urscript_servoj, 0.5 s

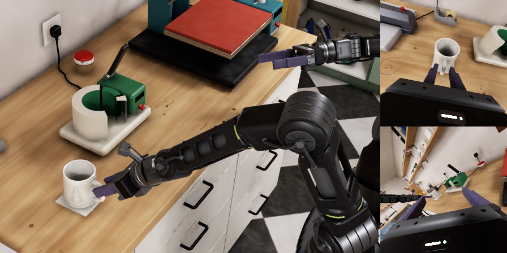R joints -58 -44 -88 125 37 47 87, 467 -289 1083, 68 73 -7, 64 -64 -43, 110. L joints -28 17 -41 121 -41 -4 -154, 619 283 965, 73 0 -69, 0 -100 0, 34. Torso joints 537. Camera -62 1149 2062, 36 -68 -63, -85 -51 6
servoj([-1.0041, -0.7690, -1.5364, 2.1762, 0.6408, 0.8185, 1.5102]) # right
rq_move(0) # right
servoj([-0.4864, 0.2933, -0.7144, 2.1043, -0.7114, -0.0698, -2.6823]) # left
rq_move(177) # left
set_torso([0.537])

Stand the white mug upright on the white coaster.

servoj([-1.0048, -0.7685, -1.5365, 2.1759, 0.6411, 0.8174, 1.5106]) # right
servoj([-0.7237, -0.0081, -0.8223, 2.1401, -0.8244, 0.2166, -2.6560]) # left
rq_move(32) # left
